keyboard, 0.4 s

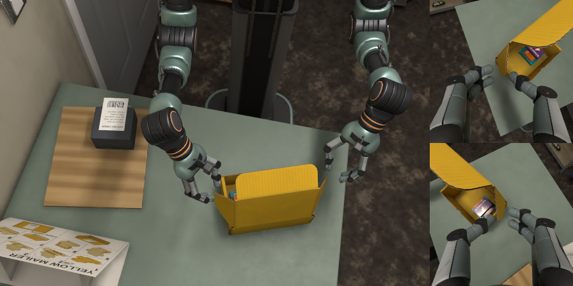R 3 1050 390, 46 84 -30, -58 2 -82, 22, tips 0 -20 145, 12 19 147, -12 19 146. L 322 1050 441, -34 84 -42, -82 -4 58, 26, tips 0 22 145, 12 -22 146, -12 -21 147. Base. Camera 1278, 1 90 44, 100 -1 0

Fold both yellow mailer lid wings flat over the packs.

R> d1 L> d1 x5 thumb 0 -1 1 index 0 1 1
